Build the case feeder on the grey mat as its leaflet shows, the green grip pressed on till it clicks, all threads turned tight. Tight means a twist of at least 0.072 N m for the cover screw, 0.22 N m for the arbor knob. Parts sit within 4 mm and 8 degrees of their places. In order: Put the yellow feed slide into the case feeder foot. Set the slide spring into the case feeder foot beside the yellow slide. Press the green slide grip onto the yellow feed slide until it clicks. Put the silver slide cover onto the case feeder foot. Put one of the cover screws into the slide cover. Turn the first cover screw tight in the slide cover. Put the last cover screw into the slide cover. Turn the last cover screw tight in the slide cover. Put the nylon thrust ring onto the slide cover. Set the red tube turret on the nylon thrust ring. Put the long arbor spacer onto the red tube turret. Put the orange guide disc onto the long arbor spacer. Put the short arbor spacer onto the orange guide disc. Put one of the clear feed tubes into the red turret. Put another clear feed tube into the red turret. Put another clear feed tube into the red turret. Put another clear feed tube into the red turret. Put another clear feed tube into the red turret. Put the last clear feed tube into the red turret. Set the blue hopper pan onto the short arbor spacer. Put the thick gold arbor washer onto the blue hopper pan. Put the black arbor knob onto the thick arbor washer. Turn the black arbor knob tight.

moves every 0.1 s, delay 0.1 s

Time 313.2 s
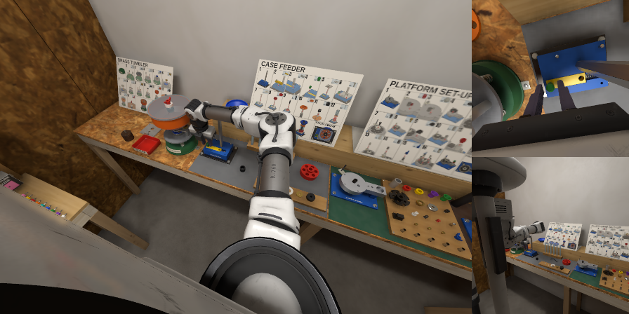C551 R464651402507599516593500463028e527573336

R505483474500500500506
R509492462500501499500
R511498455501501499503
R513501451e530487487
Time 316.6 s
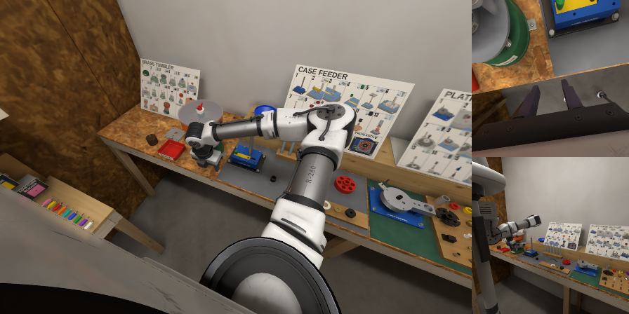C551 R474646360508598517592500461043e551559325

B502543507
B502541506
B502538506
B501535506
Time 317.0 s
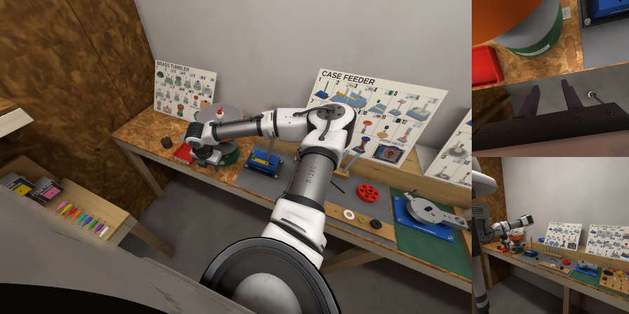C551 R474646360508598517592499461043e551559325

B501531506
B501527505
B501521504
B501516502
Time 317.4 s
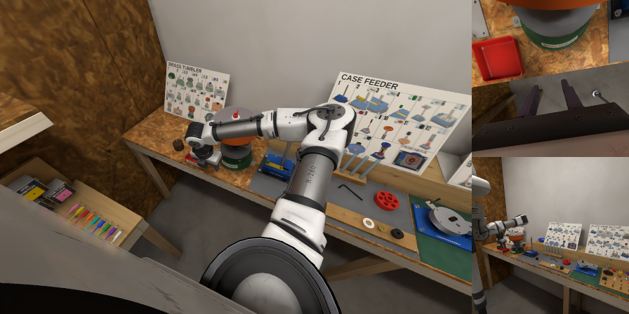C551 R474646360508598517592499461043e551559325

B500510501
hold
hold
hold
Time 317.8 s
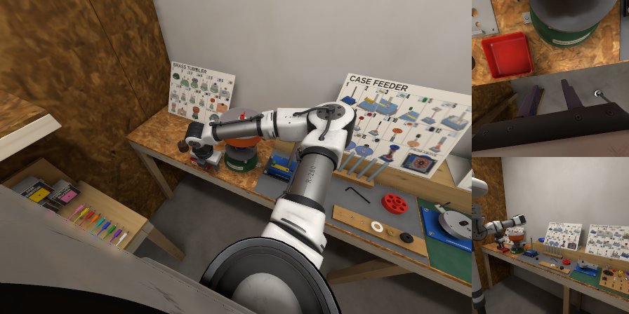C551 R474646360508598517592499461043e551559325

hold
hold
R496502512
R491503525501501500500
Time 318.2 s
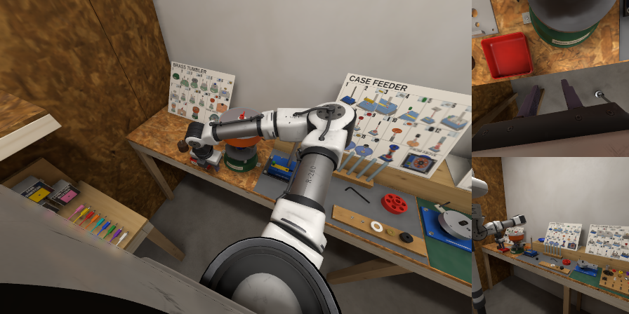C551 R474646360508598518592499461043e551559325

R486505538
R483506546501502499500e470510516
R481507550502502499500e467510516
R481506551e465511515
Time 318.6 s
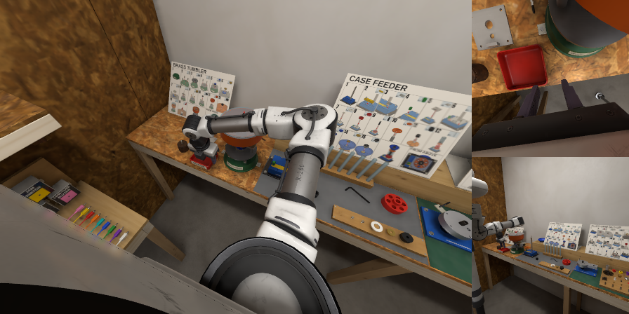C551 R469647374509598518591499460043e543563330

R481507551502501500500e463513514
R481507551502502500500
R481506551502502499500
R482507548502501499500
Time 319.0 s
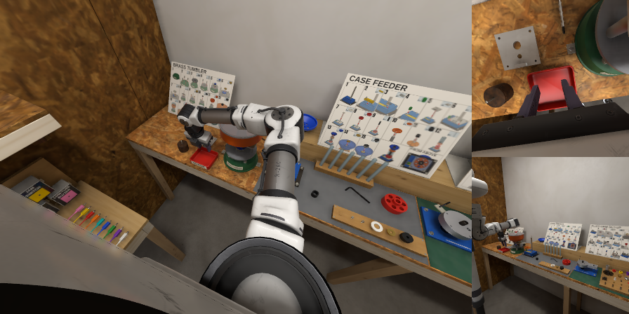C551 R461650395510598520590500457043e528568336

R485509538503502499500
R488510525503502499500
R493507513503502500500
hold
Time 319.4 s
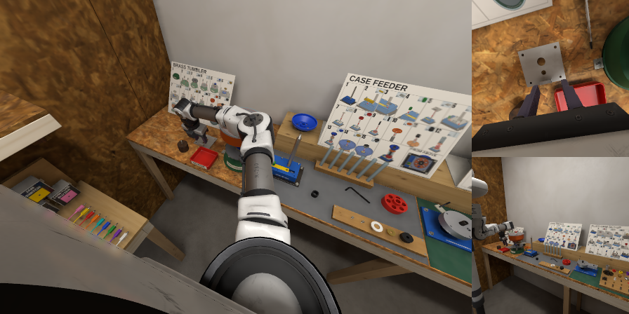C551 R454654412512597522589499455043e511576339

R501500501501500500500
hold
R500500500
hold
hold
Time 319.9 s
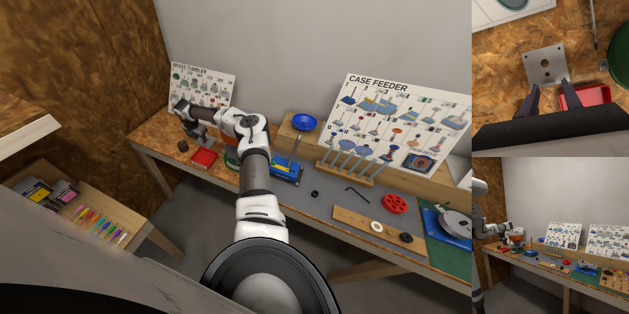C551 R454654412512597523589500454043e511576339

R499505501
R499510503
R498512503e493505500
R498511503e493503500
R498511502
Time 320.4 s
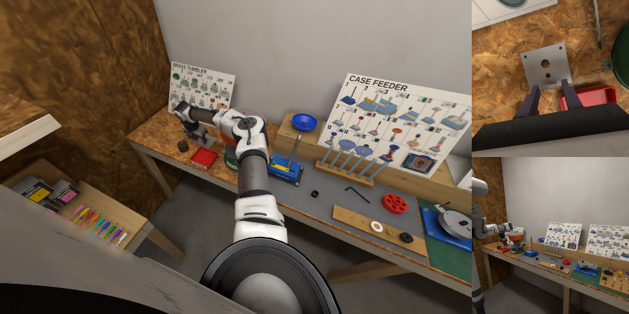C551 R454658413512597523589500454043e508578339

R500513500
R501512500
R500510500
R499505500
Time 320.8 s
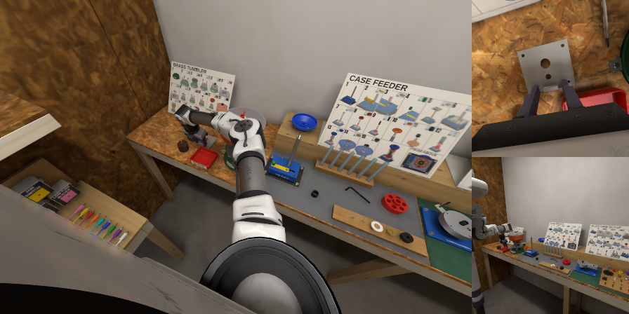C551 R454663413512597523589500454043e507581338

R500502500
hold
R500500500500500500494
hold
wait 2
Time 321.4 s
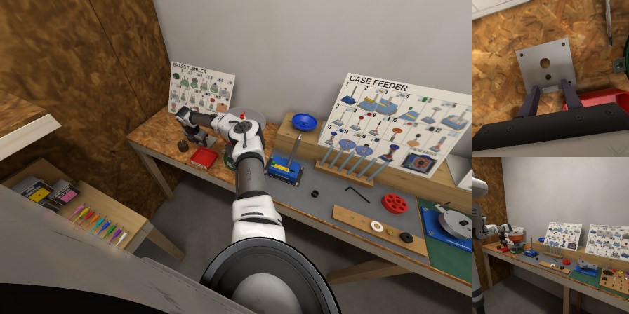C551 R454664413512597523589500454043e507581338

hold
R501500500500500500494
hold
R500500500500500500494
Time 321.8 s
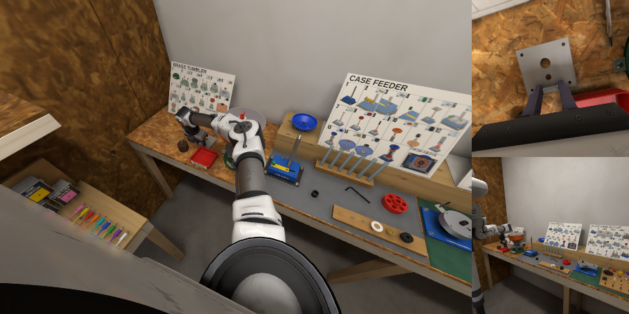C551 R454664413512597523589500454031e507581338

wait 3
R500500500500500500494
hold
hold
R500488500
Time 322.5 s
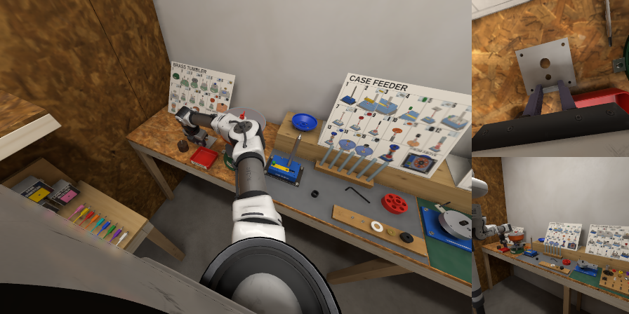C551 R454664413512597523589500454029e507581338

R502474501
R507460502e511475501
R512454502
R515448503
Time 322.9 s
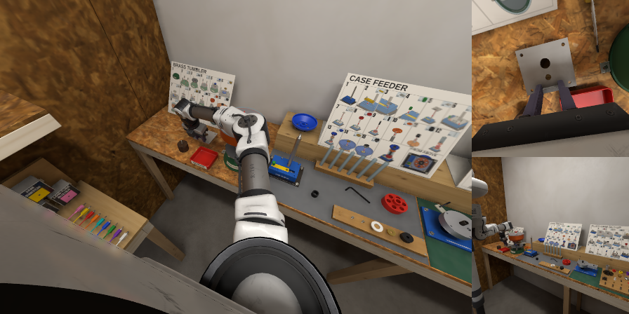C551 R456650414512597523589500455029e511573339

R518446504
R520445505e516470496
R520445504e514469495
R520445504e512470494
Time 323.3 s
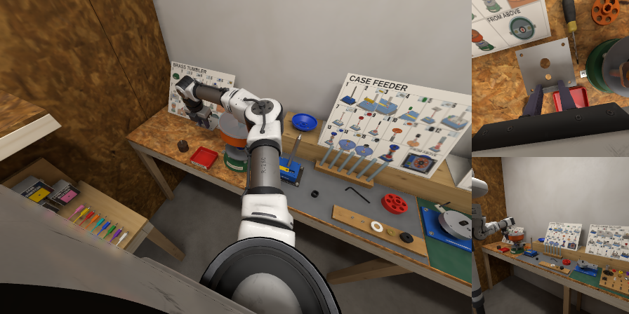C551 R464628416512597523589500455029e519561337

R519445504
R520445504
R522447502
R532455498e520476489
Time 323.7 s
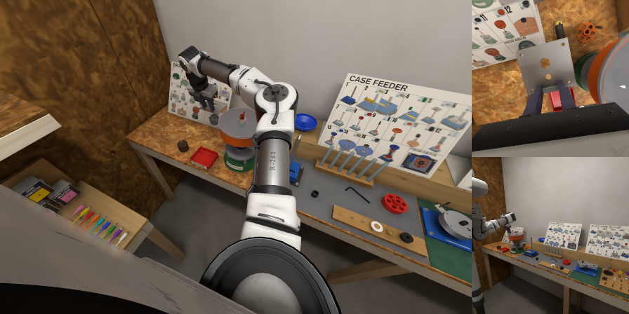C551 R472605417512597523589500455029e523551334

R541465492e531478486
R549479487e542484482
R553492483e548490479
R555499481e549494476
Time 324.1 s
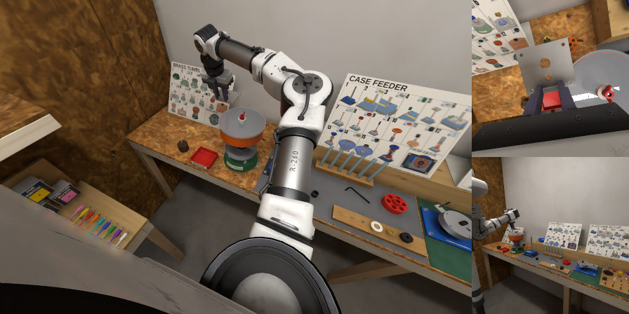C551 R491595412512597523589500455029e539544327

R555500480500499500500e547494473
R555500479e544497472
R555500479e544509473
R555500480
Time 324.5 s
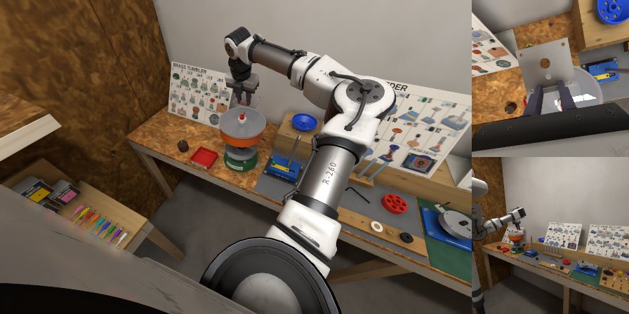C551 R511595405511596524590500456029e554543319

R555501480
R554500478
R553502475e532501464
R550505471e530500461
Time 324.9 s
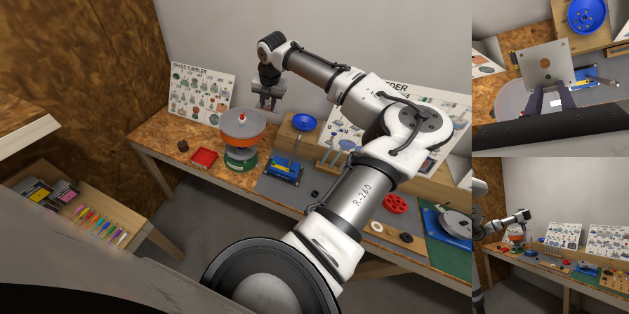C551 R534596396511597524590501456029e570547306

R547508467e529502459
R544510464e528505456
R541510463
R533509468
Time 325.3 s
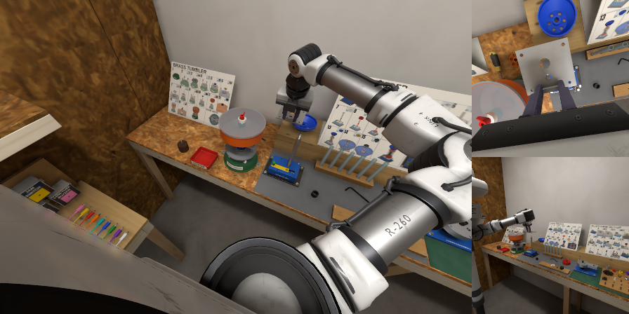C551 R553599382511596524590501455029e583548289

R524507477
R513504488
hold
R501499500500500499500
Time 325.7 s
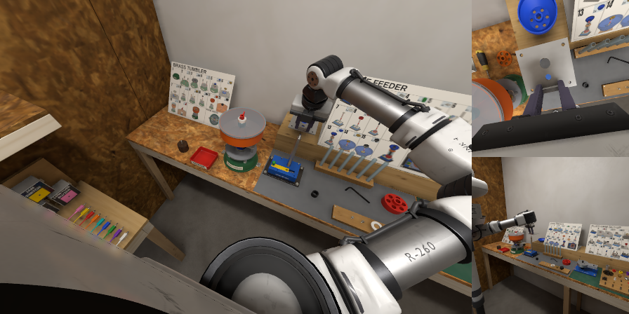C551 R561602374511597523590501455029e589551277

hold
hold
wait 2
R495500490e501496493
R491500480e503495486
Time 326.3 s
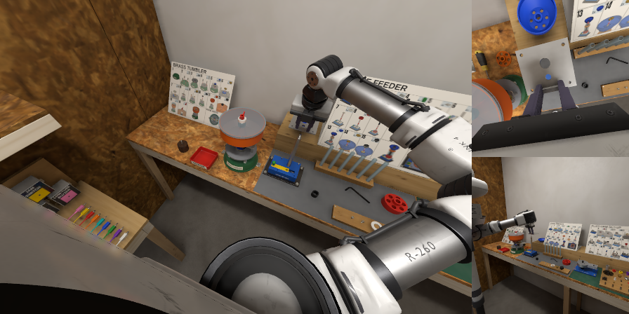C551 R561602374512597523590500455029e589550277

R488500474e505496480
R488500473e504497482
R490505479e503500487
R494509487e502502493
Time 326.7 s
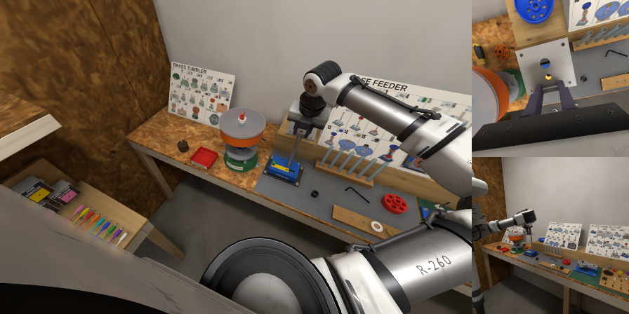C551 R557602364512596524590500455029e590549270

R497513494e502505497
R499514498e502506499
R500515499e501506501
R500516500500500501500
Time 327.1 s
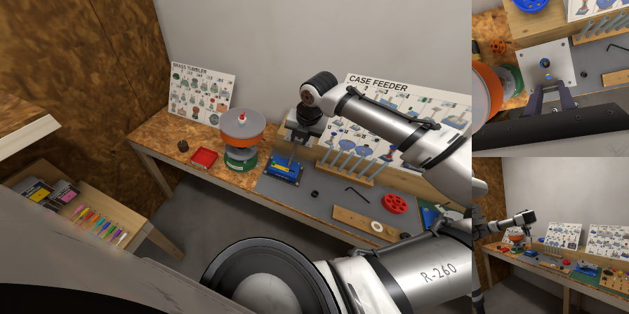C551 R555607361512597523589500455029e591550268

R500519500
R500524500
R500533500
R500540500e502517504
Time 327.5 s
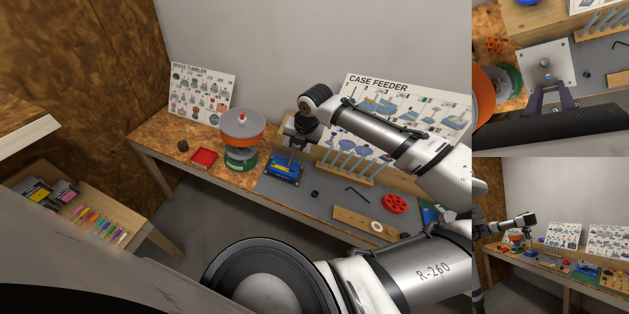C551 R555616361511597523589500455029e593557269

R500544500e502518504
R500544500e502521504
R500544499e502522503
R500543499
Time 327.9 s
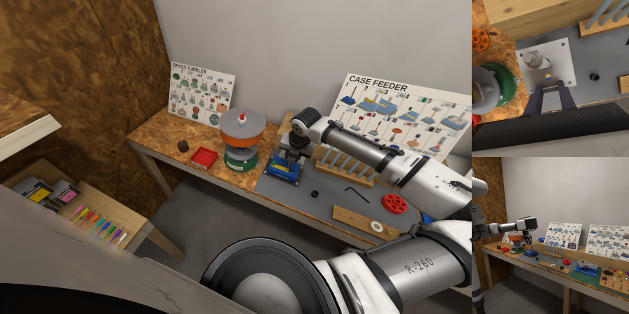C551 R555633361511597523589500455029e593563270

R500537500
R500529500
R500516499
R500506499
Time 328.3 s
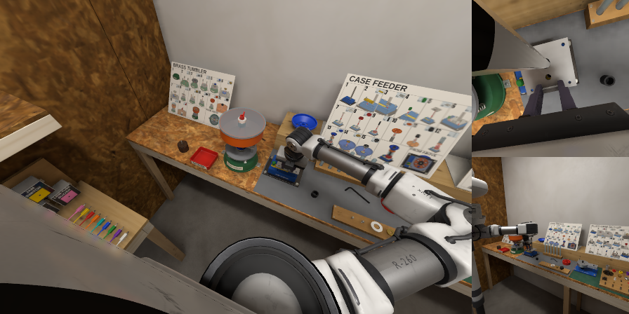C551 R555649360511597523589501455029e593573271

R500500500
hold
hold
hold
R500502500
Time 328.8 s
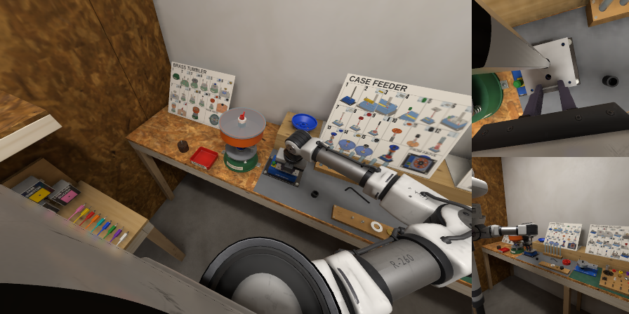C551 R555650360511597523589501455029e593573271

R499504500
hold
R499501501
R500502500
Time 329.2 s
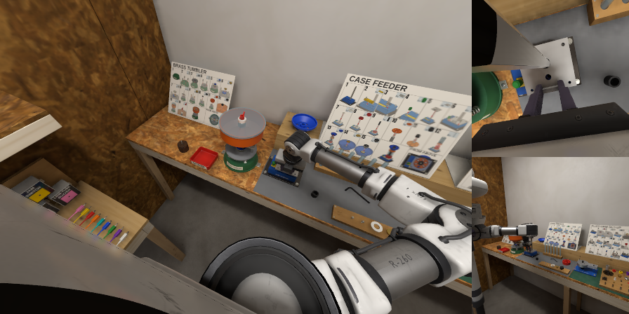C551 R555651360511597523589501455029e593574272

R500505500
R500507500e499499503
R500507500500500500500e499499503
Re500500500
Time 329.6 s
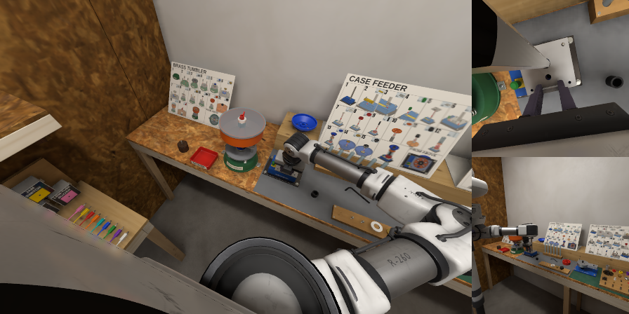C551 R555653361511597523589500455029e593573273

R500501500
hold
hold
R500501500500500500511
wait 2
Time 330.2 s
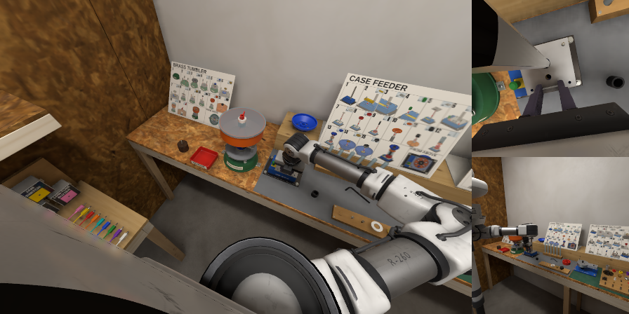C551 R555653361511597523589500455029e593574272

hold
hold
hold
R500489500
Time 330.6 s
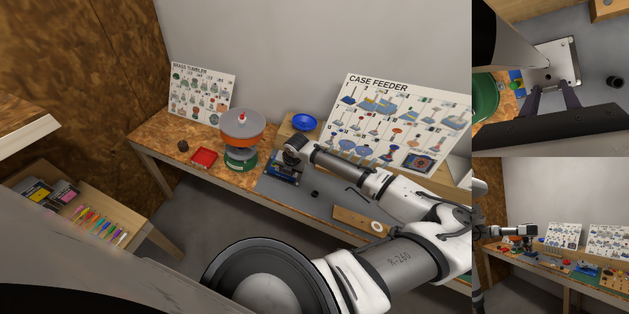C551 R555653361511597523589500455040e593574272

R500476500
R500466500
R500464500e500479496
R500463500
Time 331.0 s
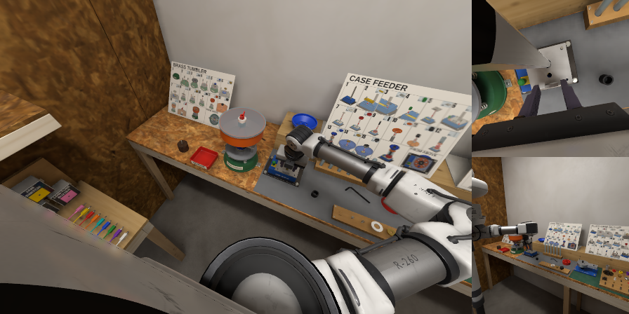C551 R555641361511597523589500455040e593567271

R500463501
R500463500
R500463500e498480497
R500463500e498478496
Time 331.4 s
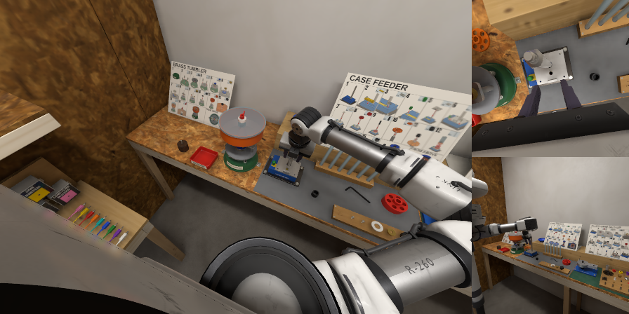C551 R555628361511597523589500455040e593562270

R500463501
R500463500
R501465499
R507472494500498500500
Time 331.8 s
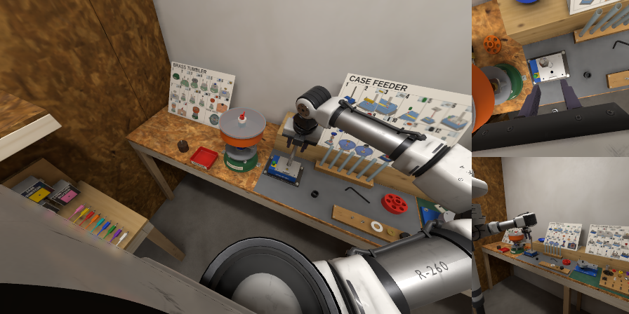C551 R555611360511597523589500455040e592553268

R515483488499496500496e503495480
R527503479499494500500e506504468
R535520472499492500494e508514459
R539529469499491500500e508521455
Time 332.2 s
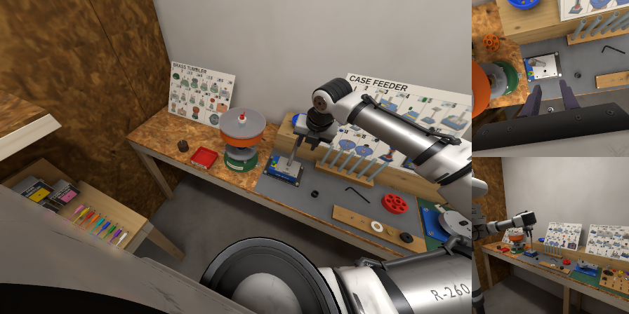C551 R565610353509597523593500463034e594554256

R539529469499491500497e505522456
R539529469498491500500e502520459
R539529468498491500500e500522459
R539529468499491500500e497519461
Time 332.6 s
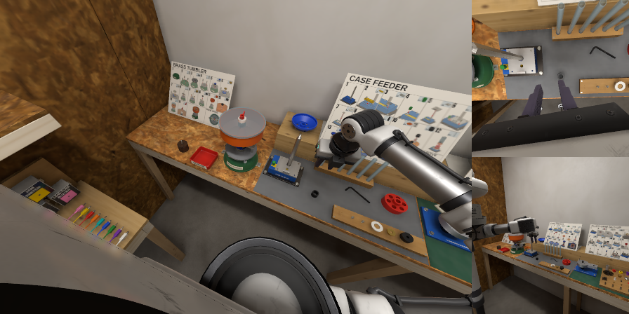C551 R581622340506597523597500475031e595563238

R539530468499491500496e495518464
R539529469499491500500e495518468
R539528469498491500497e494517470
R538529468499491500500e493516474
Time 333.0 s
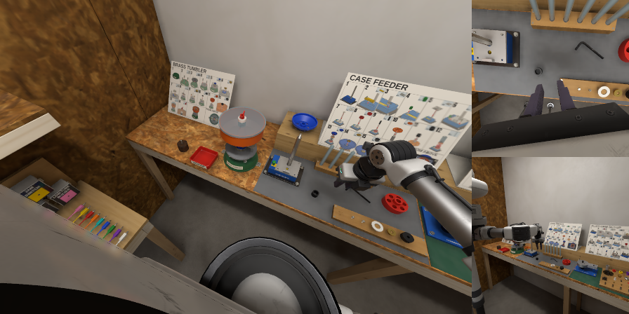C551 R595633328503597522599500487024e594570227

R539531468499491500500e493517478
R539528469499491500500
R537527470498491500497
R531522475499493500500
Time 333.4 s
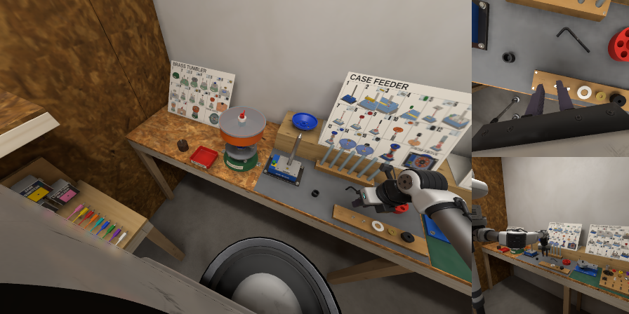C551 R613645314499598521600501501021e590576216

R523517481499495500500
R512510489499497500500
hold
hold
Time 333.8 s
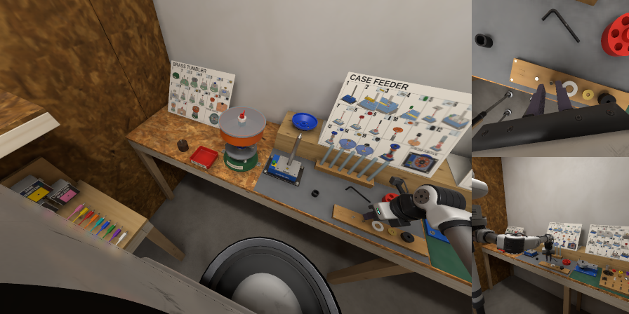C551 R619650309498598520600501506021e589579214

hold
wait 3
R500507502
R500515503
R499519502501500500500
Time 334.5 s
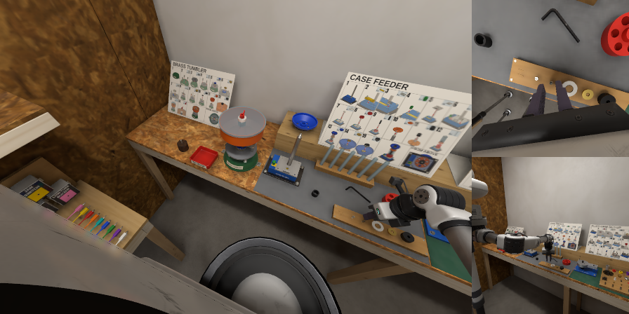C550 R619652309498598520600501506021e590581215

R500517501
R500513500
R500510501
R500506500
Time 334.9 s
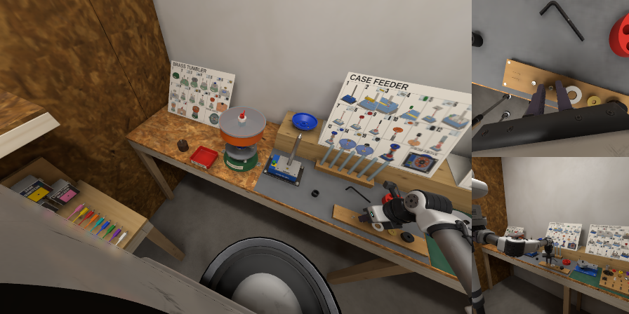C551 R619657310498598520600501506021e589584215

hold
hold
R500500500500500499494
hold
